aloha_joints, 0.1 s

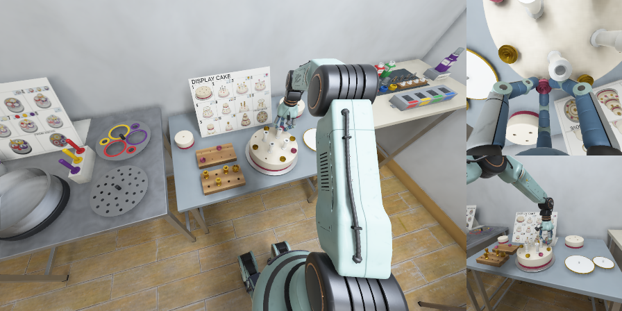R joints 20 48 68 4 56 -58, 570 -210 106, -1 1 -100, 81 59 0, 20, tips 0 -19 146, 15 8 146, -16 9 146. Torso joints 249. Base. Camera 43 191 746, 55 -15 -82, -27 -96 0
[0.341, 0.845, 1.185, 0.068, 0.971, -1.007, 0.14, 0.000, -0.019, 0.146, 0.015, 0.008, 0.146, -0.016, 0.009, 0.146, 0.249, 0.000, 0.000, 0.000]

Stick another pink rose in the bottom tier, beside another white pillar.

[0.340, 0.856, 1.187, 0.068, 0.958, -1.007, 0.04, 0.000, -0.010, 0.142, 0.002, 0.000, 0.139, -0.003, 0.002, 0.139, 0.249, 0.000, 0.000, 0.000]
